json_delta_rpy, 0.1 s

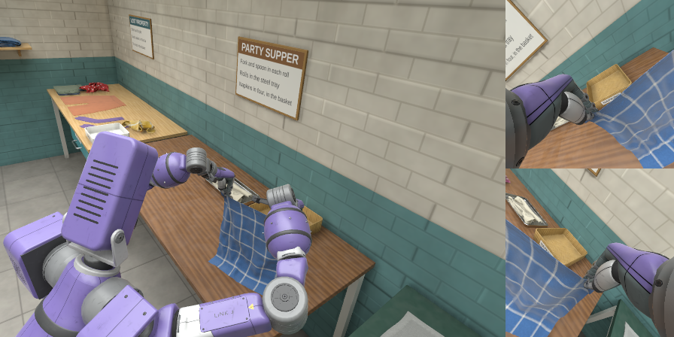R 639 -219 291, 15 0 -99, 98 16 15, 0, tips 14 42 124, 20 52 126, 5 50 125, -12 47 122. L 634 53 292, 15 0 -99, -98 12 -14, 0, tips 12 -46 123, 24 -47 125, 3 -51 128, -13 -46 122. Base. Camera -135 -598 937, 72 51 -46, 60 -79 7

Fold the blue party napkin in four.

{"right": {"position": {"x": 10.5, "y": 0.8, "z": -7.5}, "rotation": {"roll": 0.3, "pitch": 0.2, "yaw": 0.0}}, "left": {"position": {"x": 10.0, "y": 0.0, "z": -7.6}, "rotation": {"roll": 0.3, "pitch": 0.2, "yaw": 0.0}}}
